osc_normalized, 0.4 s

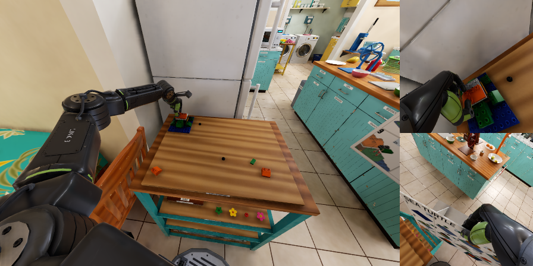R 477 -505 1290, 7 41 -91, 54 -78 -32, 0, tips 14 40 124, 19 53 126, 3 54 126, -13 52 121, -27 52 109. L 660 409 923, 1 -3 -100, -96 -29 0, 11, tips 17 -29 107, 18 -64 108, 7 -45 63, -10 -43 56, -22 -42 51. Base. Head 24 41. Camera 100 32 1361, 69 30 -66, 40 -92 0

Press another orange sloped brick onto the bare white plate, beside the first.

[-0.005, -0.003, 0.000, 0.000, 0.000, 0.000, 0.99, 0.000, 0.000, 0.000, 0.000, 0.000, 0.000, 0.000, 0.000, 0.000, 0.000, 0.000, 0.000, 0.000, 0.000, 0.000, -0.002, -0.005, -0.068, 0.000, 0.000, 0.000, 1.00, 0.006, -0.038, -0.013, 0.012, 0.031, -0.019, 0.000, 0.000, 0.000, 0.002, -0.003, -0.002, 0.000, 0.000, 0.000, 0.000, 0.000, 0.000, 0.000, 0.000]
